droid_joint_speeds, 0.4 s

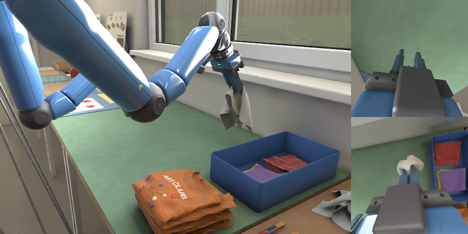R joints -17 37 91 -8 -99 14, 692 -64 1012, 51 1 -86, 0 -100 -1, 9. L joints 11 1 123 4 -107 -100, 468 278 876, 30 0 -95, -95 1 -30, 31. Torso joints 638. Base. Camera 38 -713 1209, 52 80 -32, 84 -54 0

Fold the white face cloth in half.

[-0.17, -0.16, 0.40, -0.17, -0.10, 0.06, 0.95, 0.00, 0.00, 0.00, 0.00, 0.00, 0.00, 0.67, 0.000, 0.000, 0.000, 0.000]
